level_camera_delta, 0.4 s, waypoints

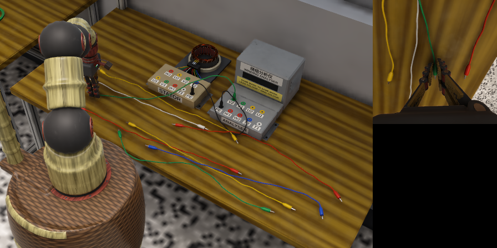R -372 1491 1575, 0 100 -1, -30 -1 -95, 11. Base. Camera 1511, 0 73 68, 100 -1 0

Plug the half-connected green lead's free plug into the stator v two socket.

R500487500500499499489 B500500500
